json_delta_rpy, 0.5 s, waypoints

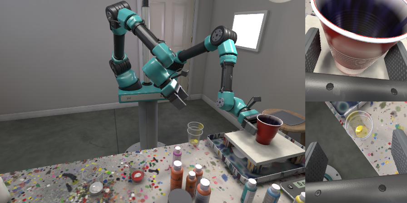R 681 69 244, 29 64 -71, 91 -41 0, 94. L 782 422 124, 97 18 -17, 18 -98 -1, 94. Camera 1358 -173 571, -90 14 -42, 16 99 -1

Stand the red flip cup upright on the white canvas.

{"right": {"position": {"x": -0.1, "y": 0.0, "z": 0.1}}, "left": {"position": {"x": -64.2, "y": -11.6, "z": 55.5}, "rotation": {"roll": -2.2, "pitch": 10.5, "yaw": -0.1}}}
